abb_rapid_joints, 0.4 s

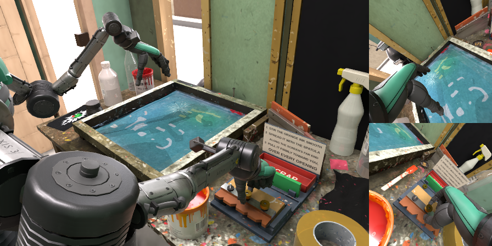R joints 60 73 -77 94 76 -33 3, 519 -352 78, -1 1 -100, 94 34 -1, 16, tips 15 25 124, 15 69 126, 7 44 67, -10 42 59, -22 41 54. L joints 38 7 -18 107 5 -99 20, 555 125 234, 0 0 -100, -100 0 0, 96, tips 15 12 123, 21 -106 124, 4 -106 125, -13 -107 122, -28 -104 102. Torso joints 259. Base. Camera 118 -705 597, 48 72 -51, 81 -58 -7
T_ROB_R: MoveAbsJ [60.1,73.1,-77.2,94.2,76.5,-32.6,3.3], vmax, fine, tool0;
T_ROB_R: g_MoveTo 16.2;
T_ROB_R: Set_thumb [15.1,25.3,123.9];
T_ROB_R: Set_index [15.1,68.8,125.5];
T_ROB_R: Set_middle [6.9,44.1,67.0];
T_ROB_R: Set_ring [-9.9,41.6,59.2];
T_ROB_R: Set_little [-22.0,40.6,53.6];
T_ROB_L: MoveAbsJ [37.7,7.2,-18.3,106.6,5.1,-99.2,19.7], vmax, fine, tool0;
T_ROB_L: g_MoveTo 96.0;
T_ROB_L: Set_thumb [15.0,12.0,123.1];
T_ROB_L: Set_index [21.1,-105.7,124.2];
T_ROB_L: Set_middle [4.0,-106.2,125.3];
T_ROB_L: Set_ring [-12.6,-106.9,121.5];
T_ROB_L: Set_little [-28.1,-104.4,102.2];
Set_torso [259.1];
Set_base [0.0,0.0,0.0];

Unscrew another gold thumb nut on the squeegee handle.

T_ROB_R: MoveAbsJ [56.2,69.9,-73.3,102.0,38.0,-51.4,65.6], vmax, fine, tool0;
T_ROB_R: g_MoveTo 17.4;
T_ROB_R: Set_thumb [15.1,24.2,123.9];
T_ROB_R: Set_index [15.3,68.7,125.4];
T_ROB_R: Set_middle [6.2,43.5,73.5];
T_ROB_R: Set_ring [-9.9,40.2,65.3];
T_ROB_R: Set_little [-21.5,39.6,58.5];
Set_base [0.0,-0.1,0.0];
